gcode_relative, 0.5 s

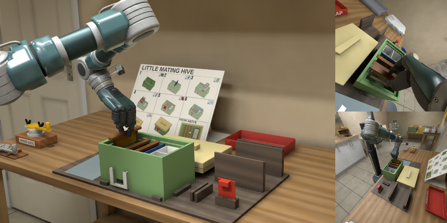R 453 -168 159, 1 -2 -100, -1 -100 2, 4, tips 16 32 124, 16 59 126, 6 45 63, -10 43 56, -22 42 51. Base. Camera -484 -1066 553, 76 60 -25, 61 -79 -4

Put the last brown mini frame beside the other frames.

G91 G1 X0.4 Y0.0 Z-5.3 A0.0 B0.0 C0.0 S0.0
